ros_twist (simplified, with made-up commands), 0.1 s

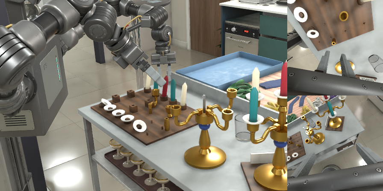R 497 -277 525, 55 30 -78, 39 -92 -8, 110. L 525 397 255, 1 -12 -99, 100 1 1, 30. Camera 542 -1300 889, -6 92 -39, 100 4 -7

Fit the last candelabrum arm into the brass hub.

right_twist: {linear: {x: 0.000, y: 0.000, z: 0.000}, angular: {x: 0.00, y: 0.00, z: 0.00}}
right_gripper: {position: 0.110}
left_twist: {linear: {x: -0.100, y: 0.178, z: -0.122}, angular: {x: 0.00, y: -0.02, z: -0.27}}
left_gripper: {position: 0.030}
